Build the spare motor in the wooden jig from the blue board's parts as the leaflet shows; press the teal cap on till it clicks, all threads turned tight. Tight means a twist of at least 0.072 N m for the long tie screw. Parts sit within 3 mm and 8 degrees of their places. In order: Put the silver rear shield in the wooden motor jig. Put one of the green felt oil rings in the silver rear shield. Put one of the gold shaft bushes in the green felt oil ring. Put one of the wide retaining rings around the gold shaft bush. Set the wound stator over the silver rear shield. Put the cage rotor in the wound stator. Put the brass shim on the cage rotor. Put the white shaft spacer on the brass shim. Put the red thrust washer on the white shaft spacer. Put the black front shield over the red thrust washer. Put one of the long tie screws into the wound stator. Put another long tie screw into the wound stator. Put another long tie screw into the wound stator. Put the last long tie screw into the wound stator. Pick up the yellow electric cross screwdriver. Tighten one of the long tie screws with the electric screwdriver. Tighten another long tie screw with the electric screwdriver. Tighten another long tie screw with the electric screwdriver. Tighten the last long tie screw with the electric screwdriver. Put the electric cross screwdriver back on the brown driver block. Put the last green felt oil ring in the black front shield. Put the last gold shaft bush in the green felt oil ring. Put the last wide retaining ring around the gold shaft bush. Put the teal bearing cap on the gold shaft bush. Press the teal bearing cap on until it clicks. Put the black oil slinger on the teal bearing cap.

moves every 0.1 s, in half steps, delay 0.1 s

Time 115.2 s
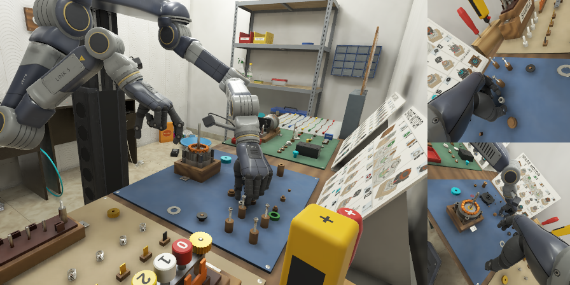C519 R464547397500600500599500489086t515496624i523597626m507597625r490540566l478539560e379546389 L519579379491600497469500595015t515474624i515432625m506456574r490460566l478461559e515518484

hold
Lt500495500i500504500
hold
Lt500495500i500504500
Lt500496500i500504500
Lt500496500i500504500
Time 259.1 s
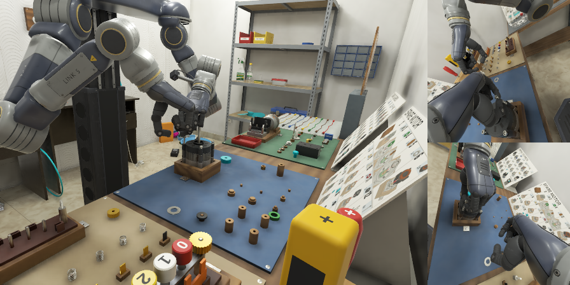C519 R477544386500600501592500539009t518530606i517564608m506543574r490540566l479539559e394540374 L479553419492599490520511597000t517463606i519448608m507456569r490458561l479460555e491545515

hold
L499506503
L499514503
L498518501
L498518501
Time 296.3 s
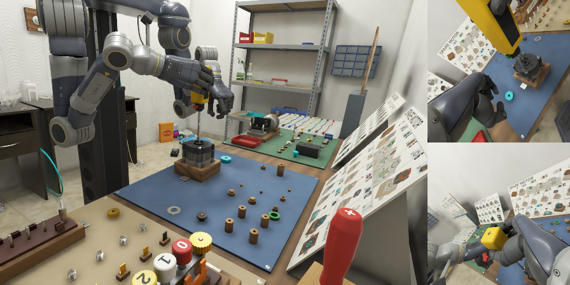C519 R488512433541535584590499457036t516521624i521571625m504572625r487571621l473569609e395554421 L500547457500600500445500584009t517470606i518435608m506457574r490460566l479461559e466551528

hold
R498508501
hold
hold
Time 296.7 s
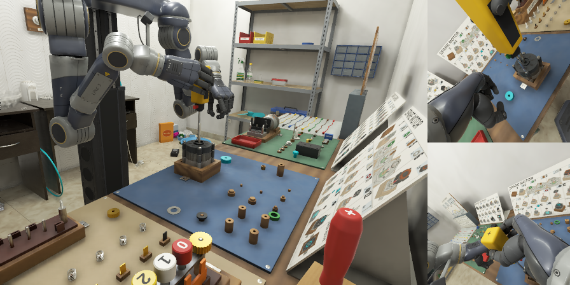C519 R488513433541535584590499457036t516521624i521571625m504572625r487571621l473569609e395554421 L500547457500600500445500584009t517470606i518435608m506457574r490460566l479461559e466551528

hold
R498508501
hold
R498508501t500538486
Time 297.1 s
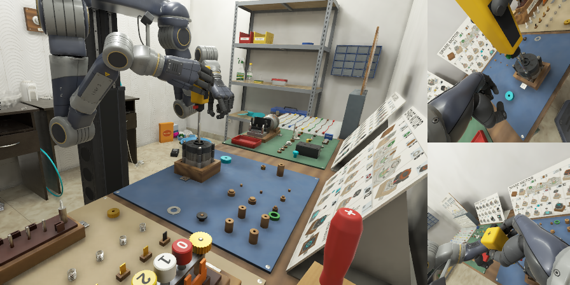C519 R487513433541535584590499457036t516521624i521571625m504572625r487571621l473569609e395554422 L500547457500600500445500584009t517470606i518435608m506457574r490460566l479461559e466551528

hold
R500510500
hold
hold
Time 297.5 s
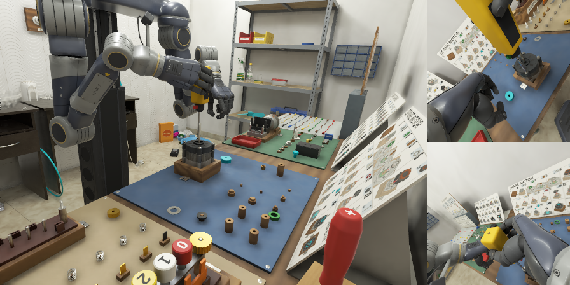C519 R488513433541535584590499457036t516521624i521571625m504572625r487571621l473569609e395554422 L500547457500600500445500584009t517470606i518435608m506457574r490460566l479461559e466551528

hold
hold
hold
R498510501
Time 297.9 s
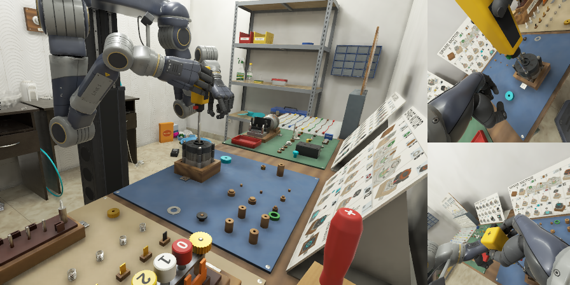C519 R488513433541535584590499457036t516521624i521571625m504572625r487571621l473569609e395554422 L500547457500600500445500584009t517470606i518435608m506457574r490460566l479461559e466551528

hold
hold
hold
hold
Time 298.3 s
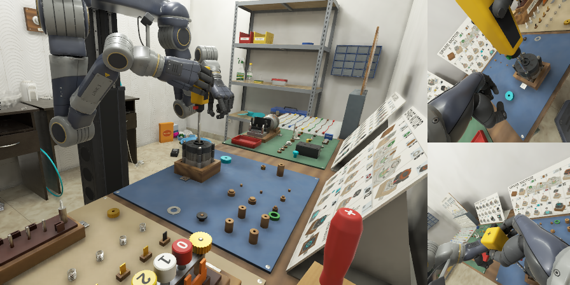C519 R487513433541535584590499457036t516521624i521571625m504572625r487571621l473569609e394554422 L500547457500600500445500584009t517470606i518435608m506457574r490460566l479461559e466551528

R500510500
hold
hold
hold
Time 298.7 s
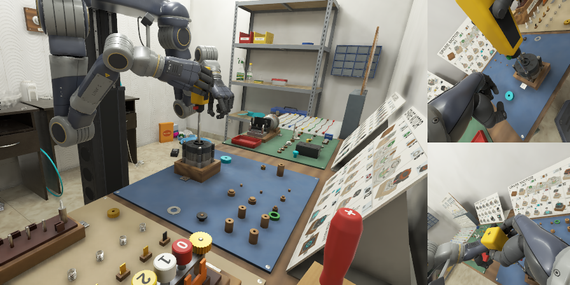C519 R488513433541535584590499457036t516521624i521571625m504572625r487571621l473569609e394554422 L500547457500600500445500584009t517470606i518435608m506457574r490460566l479461559e466551528

hold
hold
Rt499538486m501488496r501494499l499500500
hold
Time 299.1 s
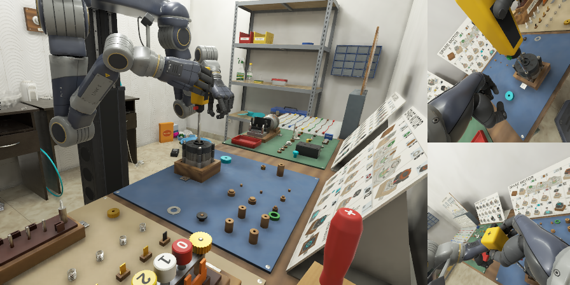C519 R487513433540535585590499457036t515521624i521571625m504572625r487572621l473569609e394554422 L500547457500600500445500584009t517470606i518435608m506457574r490460566l479461559e466551528

hold
R501510497
hold
hold
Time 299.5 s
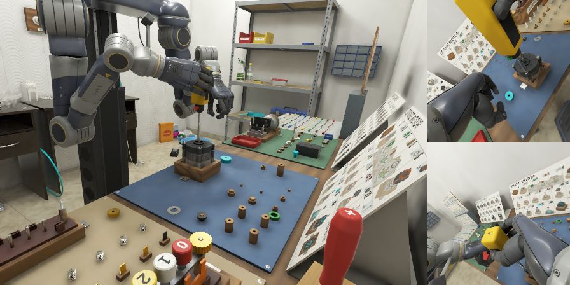C519 R487513434539535585591499459036t514521624i521572625m505572626r488573622l472570609e395554422 L500547457500600500445500584009t517470606i518435608m506457574r490460566l479461559e466551528

R501506497t501537487l501498500
R502504496498504501500
R502504496500490500500
R505504497500476500500
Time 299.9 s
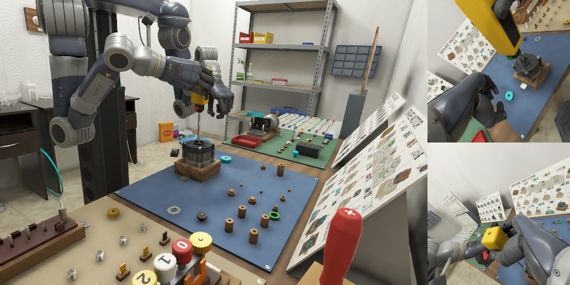C519 R487513434537535586592500460036t514521624i521572625m505572626r488573622l472570609e395555421 L500547457500600500445500584009t517470606i518435608m506457574r490460566l479461559e466551528

R505504497498468501500
R503504498498468501500
R502502499500480500500
R498500501
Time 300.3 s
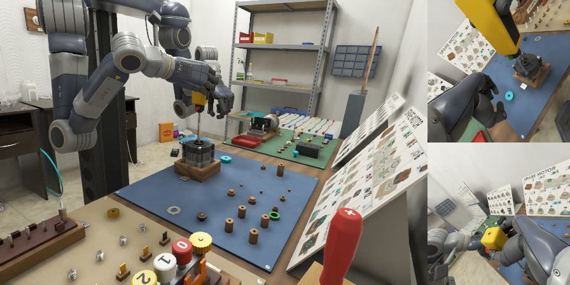C519 R488513433517536592598500481036t515521624i521571625m505572625r488572622l472568609e403554409 L500547457500600500445500584009t517470606i518435608m506457574r490460566l479461559e466551528

R497498502
R497496502
R498492501
R498490501
